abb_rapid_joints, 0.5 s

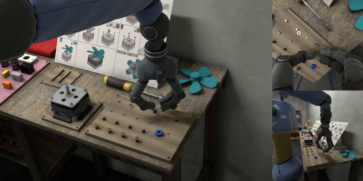R joints 107 18 -116 83 -72 19 150, 869 -71 35, -1 -1 -100, 100 7 -1, 12, tips 0 -18 159, 15 17 160, -15 16 160. Torso joints 575. Camera 787 -917 766, 2 79 -62, 99 -9 -7
MoveAbsJ [107.0,18.5,-116.1,83.3,-72.2,18.6,149.8], vmax, fine, tool0;
g_MoveTo 11.7;
Set_thumb [0.0,-17.9,158.8];
Set_index [15.2,16.5,160.2];
Set_middle [-15.2,16.1,159.8];
Set_torso [574.9];

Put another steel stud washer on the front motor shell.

MoveAbsJ [106.2,18.5,-116.1,83.2,-71.7,17.5,149.9], vmax, fine, tool0;
g_MoveTo 11.8;
Set_thumb [0.0,-17.4,158.8];
Set_middle [-15.2,16.3,160.0];
